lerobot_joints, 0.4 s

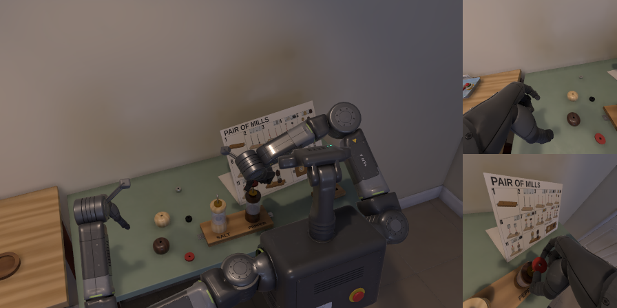R joints 137 1 -104 104 -80 99 -25, 418 24 184, 17 11 -98, 54 -84 0, 17, tips 18 24 107, 17 68 108, 6 45 63, -10 42 56, -22 42 51. L joints 108 101 -64 108 101 -83 34, 373 475 254, 11 -38 -92, -96 -29 1, 48, tips 15 -4 124, 15 -89 125, 7 -44 74, -10 -40 66, -22 -39 60. Torso joints 200. Base. Camera -531 452 1164, 73 -27 -63, -36 -93 -2
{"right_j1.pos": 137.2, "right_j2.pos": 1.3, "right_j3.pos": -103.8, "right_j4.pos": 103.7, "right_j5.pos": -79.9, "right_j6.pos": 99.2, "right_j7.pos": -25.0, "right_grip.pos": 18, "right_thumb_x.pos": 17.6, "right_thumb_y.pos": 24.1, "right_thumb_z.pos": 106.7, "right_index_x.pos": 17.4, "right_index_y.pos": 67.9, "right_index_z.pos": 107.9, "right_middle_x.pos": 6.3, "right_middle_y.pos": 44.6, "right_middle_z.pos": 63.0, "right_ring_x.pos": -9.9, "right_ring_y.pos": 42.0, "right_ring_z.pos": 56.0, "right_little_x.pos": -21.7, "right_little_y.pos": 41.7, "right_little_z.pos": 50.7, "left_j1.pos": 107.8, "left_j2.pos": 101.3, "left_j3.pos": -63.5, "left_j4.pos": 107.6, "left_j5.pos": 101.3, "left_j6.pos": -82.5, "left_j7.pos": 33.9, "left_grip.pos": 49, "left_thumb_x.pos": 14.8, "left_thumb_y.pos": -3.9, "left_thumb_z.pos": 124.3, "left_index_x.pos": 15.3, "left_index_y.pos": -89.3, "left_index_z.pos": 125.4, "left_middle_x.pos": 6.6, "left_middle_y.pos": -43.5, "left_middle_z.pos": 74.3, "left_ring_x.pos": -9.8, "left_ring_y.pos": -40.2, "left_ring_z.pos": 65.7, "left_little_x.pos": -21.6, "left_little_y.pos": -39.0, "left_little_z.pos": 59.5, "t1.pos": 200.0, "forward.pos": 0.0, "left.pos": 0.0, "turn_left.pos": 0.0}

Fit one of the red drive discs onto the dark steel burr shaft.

{"right_j1.pos": 136.2, "right_j2.pos": 0.9, "right_j3.pos": -104.6, "right_j4.pos": 104.3, "right_j5.pos": -80.7, "right_j6.pos": 98.5, "right_j7.pos": -23.9, "right_grip.pos": 2, "right_thumb_x.pos": 16.8, "right_thumb_y.pos": 26.9, "right_thumb_z.pos": 105.0, "right_index_x.pos": 18.2, "right_index_y.pos": 62.4, "right_index_z.pos": 106.1, "right_middle_x.pos": 6.3, "right_middle_y.pos": 44.6, "right_middle_z.pos": 62.9, "right_ring_x.pos": -10.5, "right_ring_y.pos": 41.6, "right_ring_z.pos": 56.7, "right_little_x.pos": -21.2, "right_little_y.pos": 41.3, "right_little_z.pos": 51.0, "left_j1.pos": 107.8, "left_j2.pos": 101.3, "left_j3.pos": -63.5, "left_j4.pos": 107.6, "left_j5.pos": 101.3, "left_j6.pos": -82.5, "left_j7.pos": 34.0, "left_grip.pos": 49, "left_thumb_x.pos": 14.8, "left_thumb_y.pos": -4.0, "left_thumb_z.pos": 124.3, "left_index_x.pos": 15.4, "left_index_y.pos": -89.5, "left_index_z.pos": 125.4, "left_middle_x.pos": 6.6, "left_middle_y.pos": -43.6, "left_middle_z.pos": 74.0, "left_ring_x.pos": -9.9, "left_ring_y.pos": -40.2, "left_ring_z.pos": 65.7, "left_little_x.pos": -21.0, "left_little_y.pos": -39.1, "left_little_z.pos": 58.8, "t1.pos": 199.9, "forward.pos": -0.1, "left.pos": -0.1, "turn_left.pos": 0.0}
